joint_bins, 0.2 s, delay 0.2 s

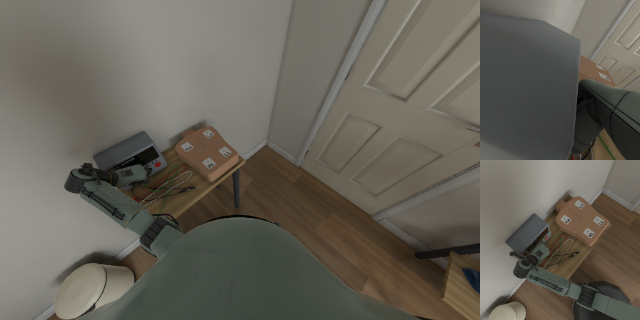R joints -60 38 71 -40 -109 102, 514 475 45, 15 12 -98, 62 -78 0, 0, tips 23 44 129, 24 67 131, 8 54 75, -13 52 67. Torso joints 557. Base. Camera 103 -2 749, 60 -2 -80, -3 -100 0

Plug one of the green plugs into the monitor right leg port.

128 125 132 127 135 129 1 128 129 127 128 127 127 128 128 128 128 128 128 128 128 128 128
